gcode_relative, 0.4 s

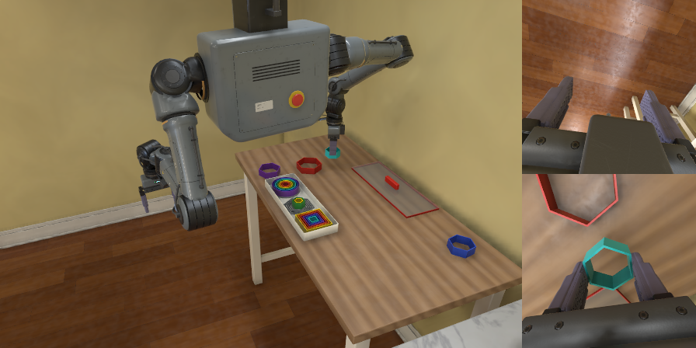R 329 -467 951, 0 0 -100, 83 -55 0, 58. L 231 317 971, 0 0 -100, 0 -100 0, 94. Base. Camera -976 425 1753, 80 -33 -51, -41 -91 -5

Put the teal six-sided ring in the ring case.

T1 G91 G1 X0.0 Y0.0 Z0.0 A0.0 B0.0 C0.0 S54.0
M100 (base) -3.9 9.6 -0.8
